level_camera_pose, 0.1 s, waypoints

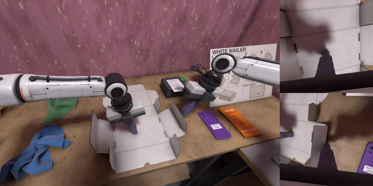R 184 412 329, -33 94 -7, 92 34 20, 0. L -24 457 284, 19 98 5, 96 -19 21, 0. Base. Head -6 40. Camera 472, 0 65 76, 100 0 0
R546603332467594493592534520000 L494614321519598505596481521000 B500500500 E500500

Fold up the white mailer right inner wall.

R539597330467594493592534520000 L494615321519598504596480521000 E499500
